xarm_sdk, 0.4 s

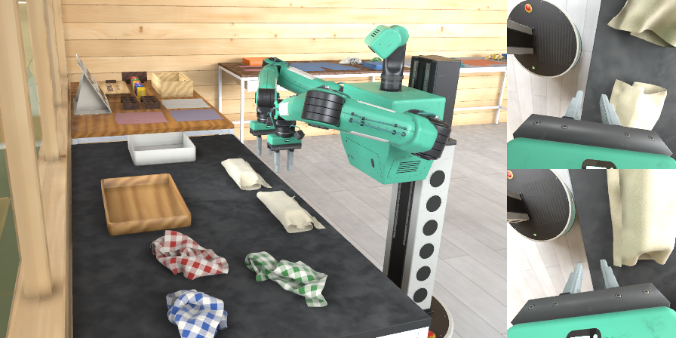R 403 -270 59, 0 0 -100, 100 -1 0, 34. L 406 -79 58, 0 0 -100, 100 -1 0, 34. Base. Camera 1087 1488 649, -32 -89 -33, -94 33 2
right.set_servo_cartesian([402.6, -269.8, 59.0, -179.8, -0.1, 89.6])
right.set_gripper_position(264)
left.set_servo_cartesian([406.4, -78.8, 57.8, -179.9, 0.0, 89.2])
left.set_gripper_position(263)
base.move(0.0, 0.0, 0.0)

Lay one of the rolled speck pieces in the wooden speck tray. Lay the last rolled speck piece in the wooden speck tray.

right.set_servo_cartesian([433.5, -246.2, 85.4, -179.7, -0.2, 89.6])
right.set_gripper_position(480)
left.set_servo_cartesian([431.4, -20.9, 88.8, -179.9, 0.0, 89.2])
left.set_gripper_position(478)
